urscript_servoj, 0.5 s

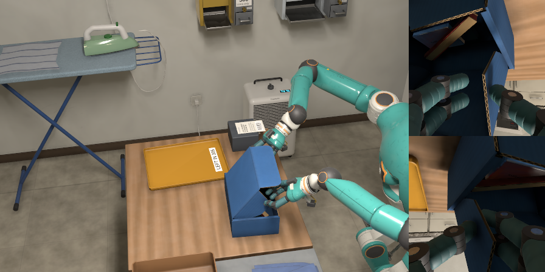R joints 113 79 -72 123 -129 54 155, 617 -123 931, 75 33 -57, -39 92 2, 0, tips 0 -8 144, 12 9 148, -12 6 146. L joints 130 80 -86 119 -110 46 145, 605 98 961, 65 -42 -63, 50 86 -7, 20, tips 0 22 146, 12 -16 147, -12 -15 147. Torso joints 326. Base. Camera 930 1322 2197, -8 -79 -61, -99 13 -4
servoj([1.9650, 1.3814, -1.2577, 2.1535, -2.2531, 0.9396, 2.7134]) # right
rq_move(255) # right
set_thumb([0.000, -0.008, 0.144]) # right
set_index([0.012, 0.009, 0.148]) # right
set_middle([-0.012, 0.006, 0.146]) # right
servoj([2.2758, 1.3902, -1.5068, 2.0784, -1.9174, 0.7993, 2.5236]) # left
rq_move(214) # left
set_thumb([0.000, 0.022, 0.146]) # left
set_index([0.012, -0.016, 0.147]) # left
set_middle([-0.012, -0.015, 0.147]) # left
set_torso([0.326])
set_base([0.000, 0.000, 0.0000])

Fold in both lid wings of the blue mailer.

servoj([1.9710, 1.3780, -1.2602, 2.1453, -2.2412, 0.9408, 2.6988]) # right
set_thumb([0.000, 0.003, 0.140]) # right
set_index([0.012, -0.007, 0.140]) # right
set_middle([-0.012, 0.001, 0.143]) # right
servoj([2.2128, 1.2393, -1.3158, 1.4915, -1.1982, 1.1179, 1.8619]) # left
rq_move(234) # left
set_thumb([0.000, 0.021, 0.146]) # left
set_index([0.012, -0.006, 0.147]) # left
set_middle([-0.012, -0.006, 0.147]) # left
set_torso([0.325])
set_base([0.000, 0.000, 0.0001])
